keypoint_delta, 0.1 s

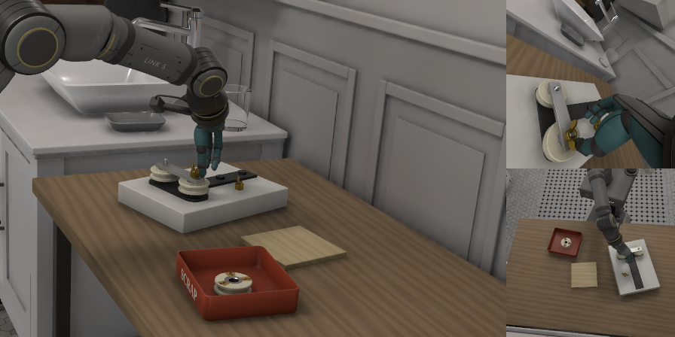R -47 449 1415, 0 100 0, 24 1 97, 35, tips 13 17 104, 20 65 105, 6 65 105. Base. Camera 1390, 2 30 95, 100 -8 0

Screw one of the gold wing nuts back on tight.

R480501497498499495501499503t499497500i500500500m500500500 B500500500
